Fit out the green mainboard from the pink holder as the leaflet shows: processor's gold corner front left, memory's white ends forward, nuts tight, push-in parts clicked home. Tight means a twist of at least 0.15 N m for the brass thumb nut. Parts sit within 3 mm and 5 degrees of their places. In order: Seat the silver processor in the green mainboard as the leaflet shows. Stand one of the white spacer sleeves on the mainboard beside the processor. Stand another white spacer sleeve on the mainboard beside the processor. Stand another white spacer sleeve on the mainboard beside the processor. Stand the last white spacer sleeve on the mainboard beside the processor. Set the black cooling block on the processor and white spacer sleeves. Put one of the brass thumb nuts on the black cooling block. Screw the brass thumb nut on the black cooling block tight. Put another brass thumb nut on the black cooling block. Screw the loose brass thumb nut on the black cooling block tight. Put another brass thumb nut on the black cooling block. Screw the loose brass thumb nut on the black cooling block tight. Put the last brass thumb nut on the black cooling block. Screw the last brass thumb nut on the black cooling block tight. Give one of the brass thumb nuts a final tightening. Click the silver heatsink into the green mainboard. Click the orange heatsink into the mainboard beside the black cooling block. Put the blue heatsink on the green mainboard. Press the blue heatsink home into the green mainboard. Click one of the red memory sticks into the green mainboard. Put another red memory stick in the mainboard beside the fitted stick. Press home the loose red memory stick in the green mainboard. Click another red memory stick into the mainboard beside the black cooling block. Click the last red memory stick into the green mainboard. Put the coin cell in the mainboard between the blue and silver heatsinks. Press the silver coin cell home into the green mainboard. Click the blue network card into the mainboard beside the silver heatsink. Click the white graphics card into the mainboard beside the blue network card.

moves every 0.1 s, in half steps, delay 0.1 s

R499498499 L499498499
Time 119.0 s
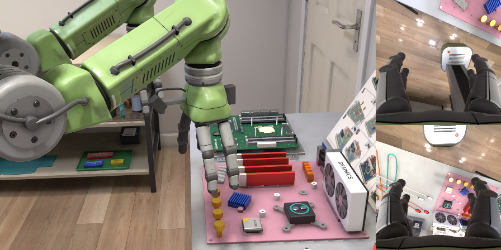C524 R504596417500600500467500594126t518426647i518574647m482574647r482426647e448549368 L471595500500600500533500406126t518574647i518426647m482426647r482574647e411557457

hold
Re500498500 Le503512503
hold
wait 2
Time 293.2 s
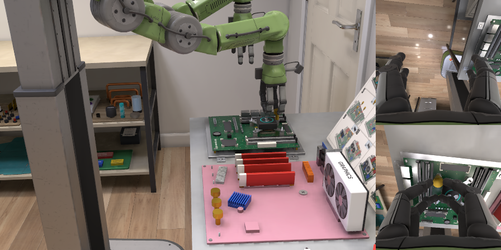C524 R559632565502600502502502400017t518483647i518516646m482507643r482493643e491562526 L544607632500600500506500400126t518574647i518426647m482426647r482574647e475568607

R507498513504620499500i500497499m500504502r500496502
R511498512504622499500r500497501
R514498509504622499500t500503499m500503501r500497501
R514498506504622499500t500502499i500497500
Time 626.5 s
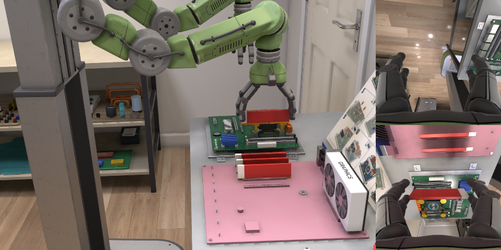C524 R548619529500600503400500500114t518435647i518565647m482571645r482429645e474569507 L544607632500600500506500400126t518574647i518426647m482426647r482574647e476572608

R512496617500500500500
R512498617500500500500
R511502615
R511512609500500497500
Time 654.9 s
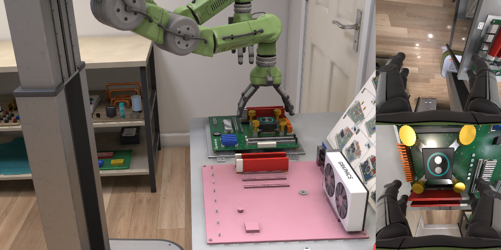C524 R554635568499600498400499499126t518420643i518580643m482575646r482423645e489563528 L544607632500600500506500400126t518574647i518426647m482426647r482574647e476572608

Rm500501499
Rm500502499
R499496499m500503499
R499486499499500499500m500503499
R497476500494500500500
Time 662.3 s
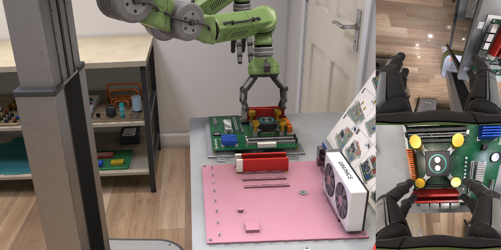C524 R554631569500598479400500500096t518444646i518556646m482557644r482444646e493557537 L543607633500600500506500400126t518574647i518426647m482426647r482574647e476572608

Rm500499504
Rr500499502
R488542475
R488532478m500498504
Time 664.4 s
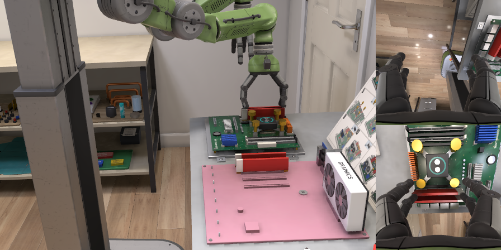C524 R553629569500597476400500500096t518444646i518556646m482556647r482444647e493556537 L544607632500600500506500400126t518574647i518426647m482426647r482574647e476572608

R492528488
R489536483499500499500m500498500
R487544480m500497501r500499500
R487550477
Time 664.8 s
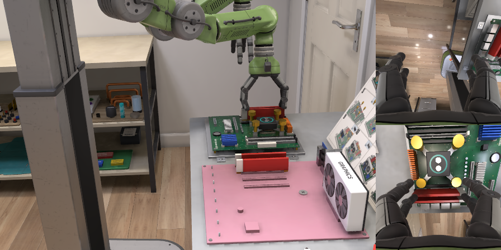C524 R554630569501598478400501500096t518444646i518556646m482558645r482445646e493557536 L543607633500600500506500400126t518574647i518426647m482426647r482574647e476572608

R487550477m500496503r500499501
hold
Rm500495504r500499502
R487546474m500494504
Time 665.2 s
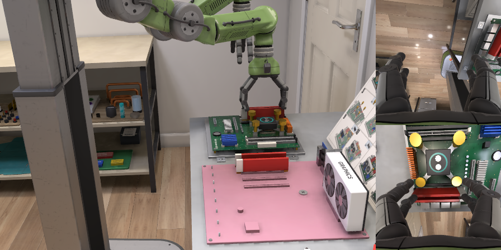C524 R554631570501598480400501500096t518444646i518556646m482559644r482444645e493557536 L543607633500600500506500400126t518574647i518426647m482426647r482574647e476572608

R488536478m500493505
R492524483
R495510486
R496496490m500494503r500499501
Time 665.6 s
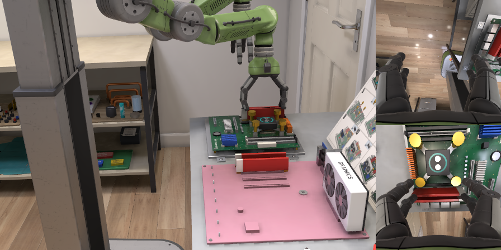C524 R554630569500598480400500500096t518444646i518556646m482557646r482444646e493557536 L543607632500600500506500400126t518574647i518426647m482426647r482574647e476572608

R496488493m500493502
R497482497
Rm500499499
Rm500504498r500501499
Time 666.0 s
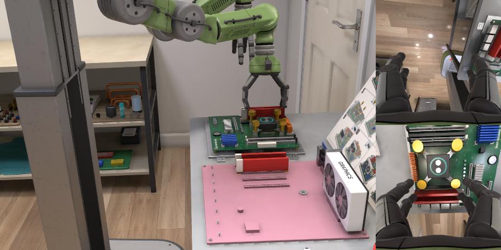C524 R554628568500597477400500500096t518444646i518556646m482552649r482443647e493557536 L544607632499600500506500400126t518574647i518426647m482426647r482574647e476572607

R496496498
hold
Rm500502499
hold
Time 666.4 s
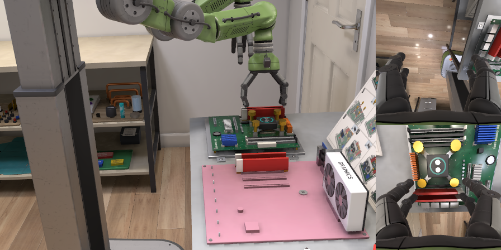C524 R554627569500597476400500500096t518444646i518556646m482555647r482444647e493556537 L544607632500600500506500400126t518574647i518426647m482426647r482574647e476572608

hold
hold
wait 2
R497508500
R497516500
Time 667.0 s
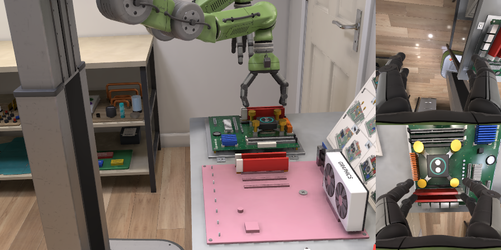C524 R554627568500597476400500500096t518444646i518556646m482556647r482444646e493556537 L544607632500600500506500400126t518574647i518426647m482426647r482574647e476572608

R496520498
R497520494
R495520491
R491526487
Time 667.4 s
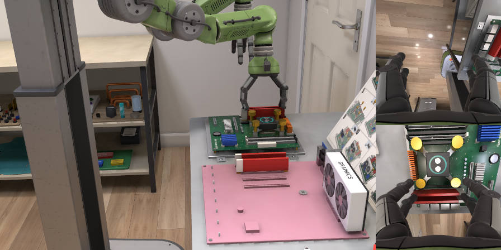C524 R554630569500597476400500500096t518444646i518556646m482557646r482445646e493556537 L544607632500600500506500400126t518574647i518426647m482426647r482574647e476572608

R489532485m500498500
R489538483m500498501
R488544481m500498502r500500501
R487548480
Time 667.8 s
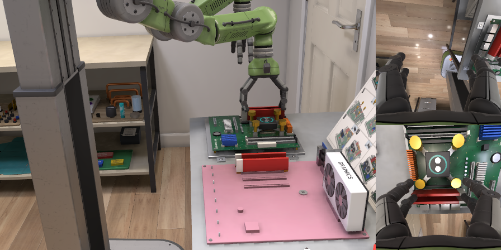C524 R554631569501598479400501500096t518444646i518556646m482558644r482444645e493557536 L543607632500600500506500400126t518574647i518426647m482426647r482574647e476572608

R485548478m500497503r500499502
R485548478m500496504
hold
R485546478m500496504
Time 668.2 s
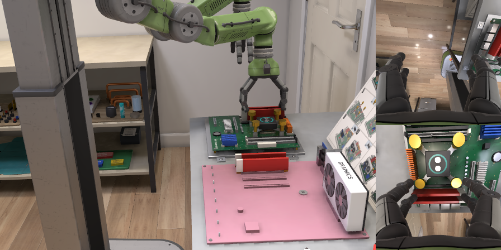C524 R554631569501598480400501500096t518444646i518556646m482558645r482444646e493558536 L543607632500600500506500400126t518574647i518426647m482426647r482574647e476572608

R488536481m500496504r500499502
R492522486490498501500m500496504
R496508490
R497494494
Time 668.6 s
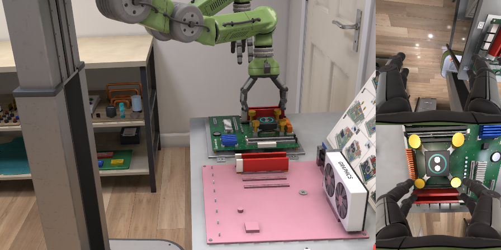C524 R554631569500598479400500500096t518444646i518556646m482556647r482444647e493557536 L543607632500600500506500400126t518574647i518426647m482426647r482574647e476572608

R497484497
R497478500
R494482500m500501498r500501499
Rm500502498
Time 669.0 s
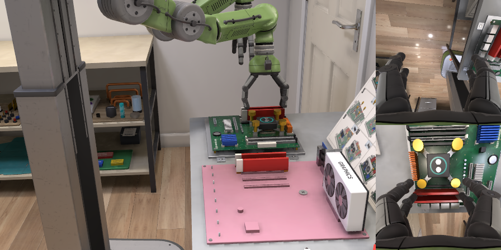C524 R554628569500597477400500499096t518444646i518556646m482554649r482443648e493557536 L544607632499600500506500400126t518574647i518426647m482426647r482574647e476572608

hold
Rm500502499
hold
hold
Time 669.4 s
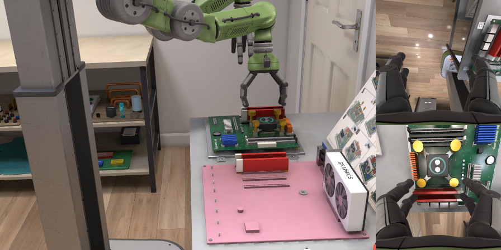C524 R553627569500597476400500499096t518444646i518556646m482555647r482444647e492556537 L544607632500600500506500400126t518574647i518426647m482426647r482574647e476572608

R498484491t500495500i500506500m500506499r500494499
R495470480t500489501i500511501m500511500r500489500
R492472453503500500500t500487501i500516500m500516500r500484500
R485484424504500502500t500484498i500517498m500517498r500483498
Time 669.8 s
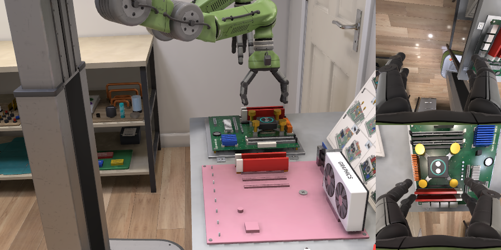C524 R553624566501597476400500499114t518435647i518565647m482564647r482436647e490558533 L544607632500600500506500400126t518574647i518426647m482426647r482574647e476572608

R483494399506502500500t500487496i500513496m500514496r500486496
R482500386506500500500t500490495
R481504382508500500500
R481502382508500500500t500499499i500502499m500501499
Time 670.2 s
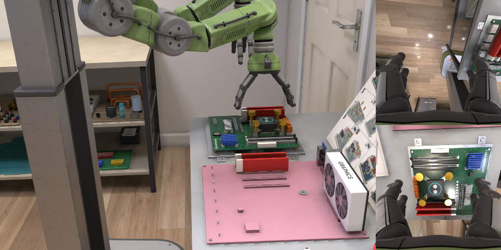C524 R551622549501598481400501499126t518420644i518579644m482580644r482421644e483563522 L544607632500600500506500400126t518574647i518426647m482426647r482574647e476572608

R481502382507500502500
R481502382507500502500
R482502383508500500500
R481504382508500500500
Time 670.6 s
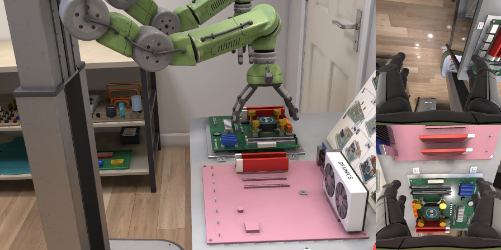C524 R546623522501599488400501499126t518419642i518581643m482581643r482419643e471569507 L544607632500600500506500400126t518574647i518426647m482426647r482574647e476572608

R482508389507500502500
R483514396504500502500
R488526419503500500500
R490536444
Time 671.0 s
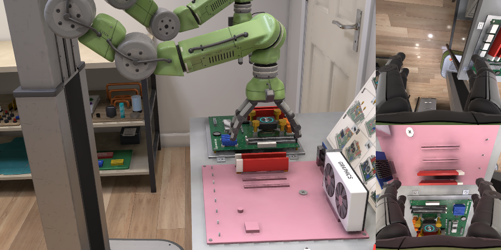C524 R543624502500600494400500499126t518419642i518581643m482581643r482419643e466570502 L544607632500600500506500400126t518574647i518426647m482426647r482574647e476572608

R493536471500502500500
R496526490
R499514499
hold
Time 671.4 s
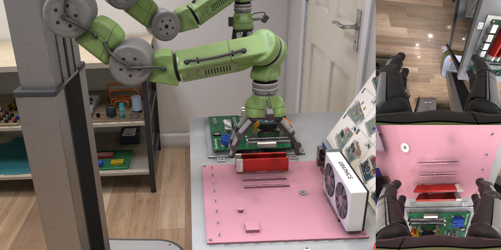C524 R542632495500600495400500500126t518419642i518581643m482581643r482419643e465572500 L544607632500600500506500400126t518574647i518426647m482426647r482574647e476572608

hold
hold
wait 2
R499500501
hold
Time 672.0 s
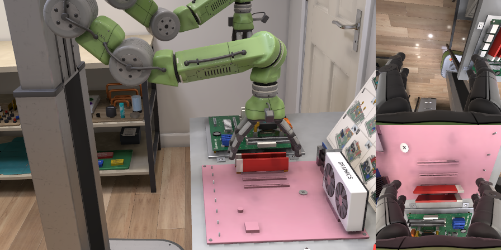C524 R542632495500600494400500500126t518419642i518581643m482581643r482419643e465572500 L544607632500600500506500400126t518574647i518426647m482426647r482574647e476572608

hold
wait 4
R497516500
R497530500503500500500
R497534500
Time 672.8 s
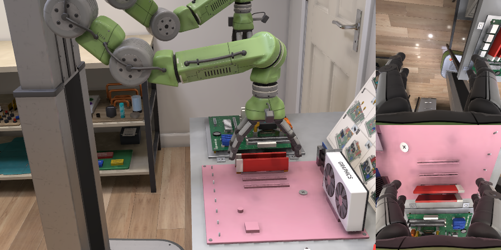C524 R542633495500600494400500500126t518419642i518581643m482581643r482419643e465572500 L544607632500600500506500400126t518574647i518426647m482426647r482574647e476572608

R499524499
R497514500
hold
hold
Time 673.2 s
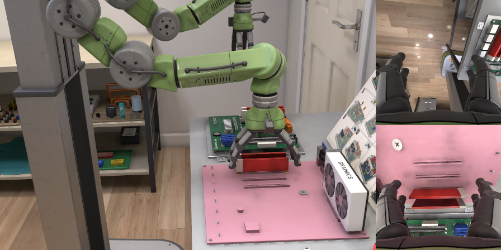C524 R542639495500600496400500500126t518419642i518581643m482581643r482419643e465574500 L544607632500600500506500400126t518574647i518426647m482426647r482574647e476572608

hold
Rt500503502i500496502m500497502r500504502
Rt500509504i500490504m500491504r500510504
Rt500512503i500487503m500488503r500513503
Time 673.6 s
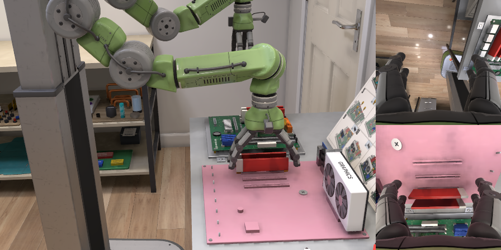C524 R542639495500600496400500500126t518421644i518579644m482579644r482421644e465574500 L544607632500600500506500400126t518574647i518426647m482426647r482574647e476572608

Rt500509502i500489502m500488502r500511502
Rm500498501r500502501
Ri500497500
Rt500502500
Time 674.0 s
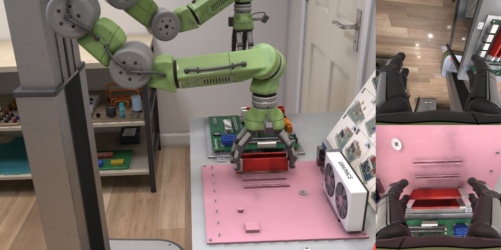C524 R542639495500600496400500500118t518432647i518566647m482574645r482426645e465574500 L544607632500600500506500400126t518574647i518426647m482426647r482574647e476572608

Rt500502500m500498501r500502501
Rt500501501i500495501m500492503r500508503
Rt500511503i500478503m500475506r500525506
Rt500525503i500460500m500456505r500544505
Rt500531502i500454496m500444503r500556502
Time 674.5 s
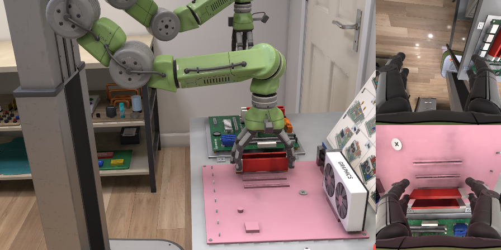C524 R542639495500600496400500500096t518440649i518552649m482572646r482428647e465574500 L544607632500600500506500400126t518574647i518426647m482426647r482574647e476572608

Rt500519500i500471496m500449503r500551503
Rt500478497i500537499m500492500r500507500
Rm500491500r500509500
Rm500489500r500510500
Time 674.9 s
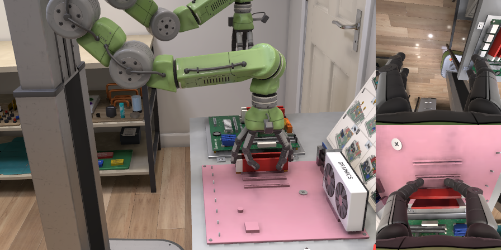C524 R542639495500600496400500500054t518457650i518527648m482572646r482428646e465574500 L544607632500600500506500400126t518574647i518426647m482426647r482574647e476572608

Rt500493498i500514497m500487501r500513501
Rm500486502r500514502
Rm500485503r500515503
Rm500483504r500517504
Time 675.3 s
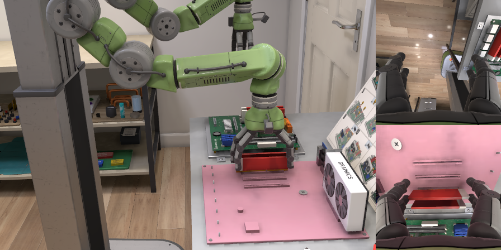C524 R542639495500600496400500500114t518435647i518565647m482572643r482428643e465574500 L544607632500600500506500400126t518574647i518426647m482426647r482574647e476572608

Rm500482505r500518505
Rm500480505r500520505
Rm500479506r500521506
Rm500478506r500522506
Rm500476506r500524506
Rm500475505r500525505
R499496499m500474505r500527505
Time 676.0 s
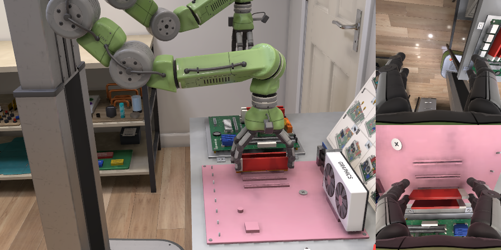C524 R542639495500600496400500500114t518435647i518565647m482572645r482428645e465574500 L544607632500600500506500400126t518574647i518426647m482426647r482574647e476572608

R499490499m500472505r500528505
R499482499m500471505r500529505
R499480499m500470505r500530505
R499482499m500468505r500532505
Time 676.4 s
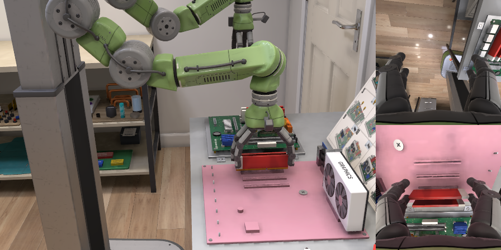C524 R542636495500600496400500500114t518435647i518565647m482572645r482428645e465573500 L544607632500600500506500400126t518574647i518426647m482426647r482574647e476572608

Rm500467505r500533505
Rm500466505r500534505
Rm500464505r500536505
Rm500463505r500537505
R499496501m500462505r500538504
R501482504m500461504r500540504
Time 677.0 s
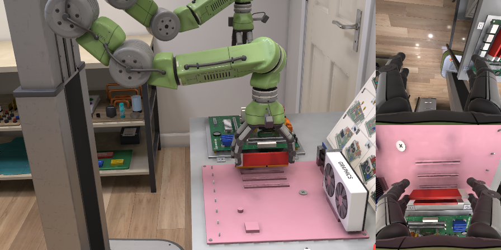C524 R542635495500600496400500500114t518435647i518565647m482571645r482428645e465573500 L544607632500600500506500400126t518574647i518426647m482426647r482574647e476572608

R505466509m500460504r500541504
R520458525m500459504r500542504
R535462544m500457504r500543504
R551472562503500500500m500456503r500545503
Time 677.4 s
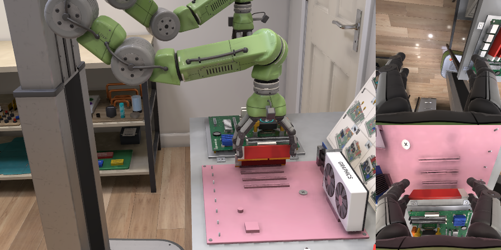C524 R544630498500600496400500500114t518435647i518565647m482571645r482428645e467571500 L544607632500600500506500400126t518574647i518426647m482426647r482574647e476572608

R558486578506500500500m500455503r500546503
R549494588m500454503r500547503
R530496595504500499500m500453503r500548503
R506496595504500499500m500452503
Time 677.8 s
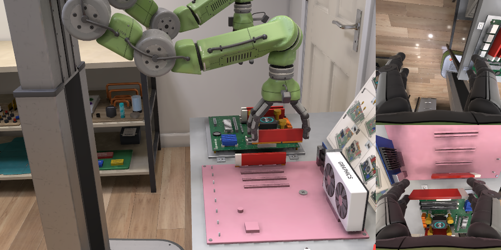C524 R555626513500600497400500500114t518435647i518565647m482571645r482429645e479568505 L544607632500600500506500400126t518574647i518426647m482426647r482574647e476572608

R486498589504500499500m500451503r500549503
R480506570
R482516552503498500500
R492522527
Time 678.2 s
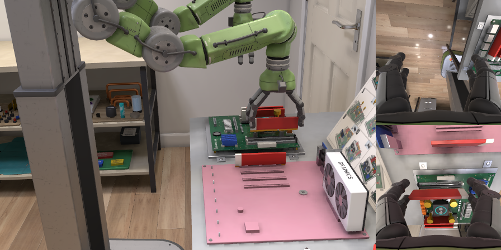C524 R555626531500600499400500500114t518435647i518565647m482571645r482429645e481568510 L544607632500600500506500400126t518574647i518426647m482426647r482574647e476572608

R497520508503500500500
R499512499
hold
hold
